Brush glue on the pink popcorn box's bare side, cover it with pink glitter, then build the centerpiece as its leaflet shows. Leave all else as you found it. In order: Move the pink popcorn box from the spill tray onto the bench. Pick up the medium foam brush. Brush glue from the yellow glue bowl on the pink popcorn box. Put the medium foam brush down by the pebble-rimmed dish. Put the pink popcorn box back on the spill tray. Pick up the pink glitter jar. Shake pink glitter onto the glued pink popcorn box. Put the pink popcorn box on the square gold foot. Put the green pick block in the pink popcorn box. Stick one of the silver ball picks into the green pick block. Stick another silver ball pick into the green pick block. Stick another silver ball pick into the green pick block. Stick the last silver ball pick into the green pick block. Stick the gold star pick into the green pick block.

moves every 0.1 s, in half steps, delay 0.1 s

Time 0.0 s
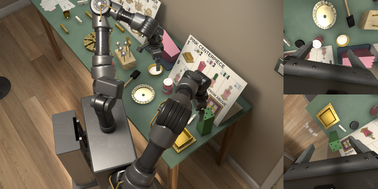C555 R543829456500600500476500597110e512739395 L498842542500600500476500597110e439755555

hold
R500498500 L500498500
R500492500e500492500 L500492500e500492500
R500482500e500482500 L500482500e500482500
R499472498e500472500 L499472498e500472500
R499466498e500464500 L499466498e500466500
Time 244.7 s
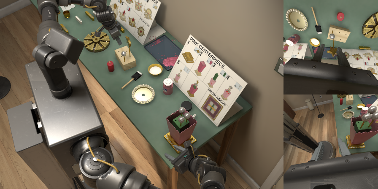C555 R511826404445557562575500566045e537748310 L448832573520598509457500590040e377743563

hold
hold
L502524503
L508550507
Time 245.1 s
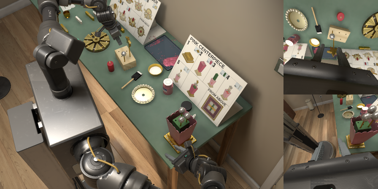C555 R511826404445556562575500566045e537748310 L449833573520598509457500590040e378744563

L511576512
L514588515
L512590513e542524506
L512582509502500499500
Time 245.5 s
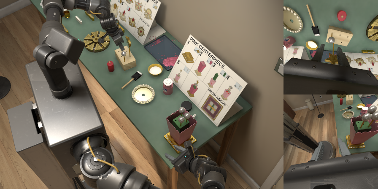C555 R512827404445557562575500566045e537748310 L451850575519598509457500590040e386749564

L508564507
L504552502
L504540502
L504534502
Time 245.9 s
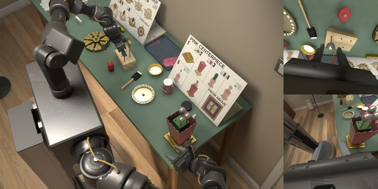C555 R511827404445557562575500566045e537748310 L452862576520598509457500590040e392754564

L501520502
hold
hold
hold
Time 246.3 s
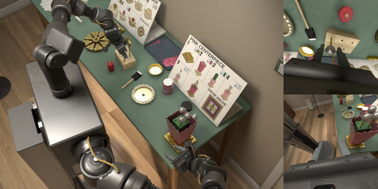C555 R512827404445557562575500566045e537748310 L453864576520598510457500590040e393755564

hold
L500500500500500500482
hold
hold
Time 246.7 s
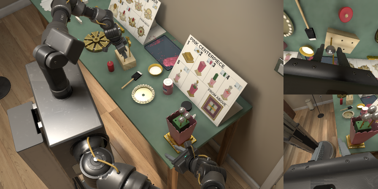C555 R511827404445557562575500566045e537748310 L453864576520598510457500590036e393755564

hold
hold
hold
hold
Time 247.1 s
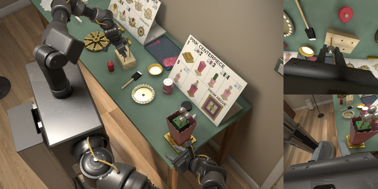C555 R511827404445557562575500566045e537748310 L453864576520598510457500590026e393755564

L502500499500500500496
hold
hold
hold
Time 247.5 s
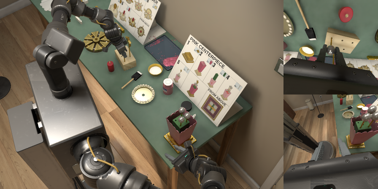C555 R511827404445557562575500566045e537748310 L453864576520598510457500590026e393755564

hold
hold
hold
hold
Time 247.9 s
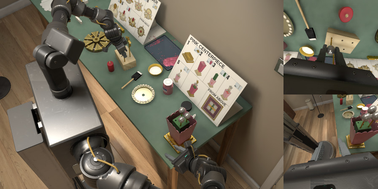C555 R511827404445557562575500566045e537748310 L453864576520598510457500590025e393755564

hold
L500474500
L499446498500498500500
L496426498
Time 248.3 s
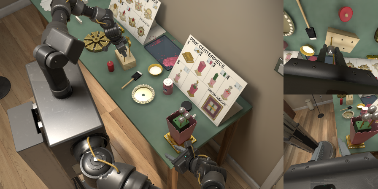C555 R512827404445557562575500566045e537748310 L453859576520598510457500590025e390753564

L494420495
L489408488
L488394481
L496384478498502501500
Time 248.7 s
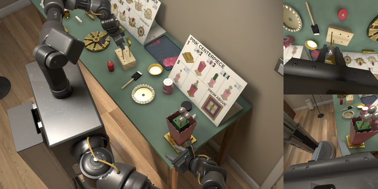C555 R511827404445556562575500566045e537748310 L451841574520597510456500590025e382746564

L512386476498504501500
L548412464498508501500
L583440450500512503500e576488515
L604464439500516503500e606488515
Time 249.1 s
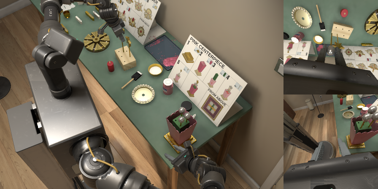C555 R511826404445557562575500566045e537748310 L456823568521597509460500592025e382743564

L608474434500516503500
Re501500502 L601478424498516501500e614484502
L595478416500516500500e612468493
L589478413499514498500e610464487
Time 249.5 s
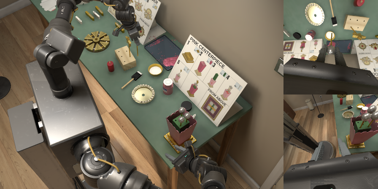C555 R512827404445557562575500566045e537748310 L478818554520598506471500596025e404740566

L584480409500514500500e610456480
L581482404500514500500e611462471
L575484401500514500500e605472466
L571484394499514498500e604484459
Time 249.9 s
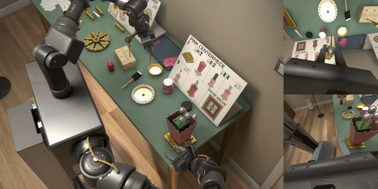C555 R512827404445557562575500566045e537748310 L496814533520598504481500598025e432731560

L565486391500514500500e606468448
L556486388500512500500e601462441
L550486387500512500500
L544484382499514498500
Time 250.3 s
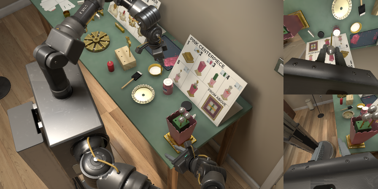C555 R512826404445557562575500566045e537748310 L509811510521598503490499600025e453725549

L537488380497516500500
L531488379497516500500
L526490378500514500500e579488418
L519490376500516500500e572484416
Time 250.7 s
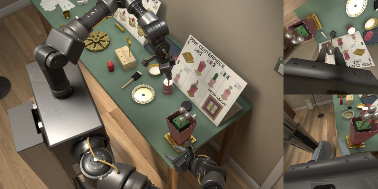C555 R512827404445557562575500566045e537748310 L515808485521598500501500600025e470723534

L515492374499516498500e565486414
L516498378499516498500
L519506388500516497500
L517510412500514500500
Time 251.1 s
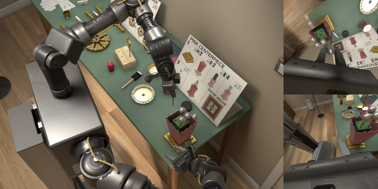C555 R511827404445556562575500566045e537748310 L518808463521598498511500599025e480722520

L514510435499510498500
L508506464499506498500
hold
hold
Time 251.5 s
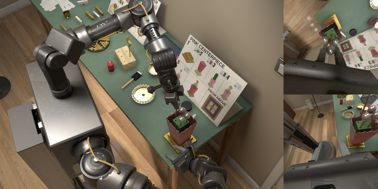C555 R512827404445556562575500566045e537748310 L521810451522598496517500598025e487724508

hold
hold
L500522500
L498544501
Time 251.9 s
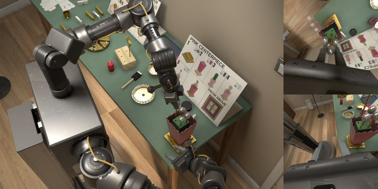C555 R511826404445557562575500566045e537748310 L521811451522598496517500598025e487725508

L498552501
L500546503
L498552501e505532496
L498560501
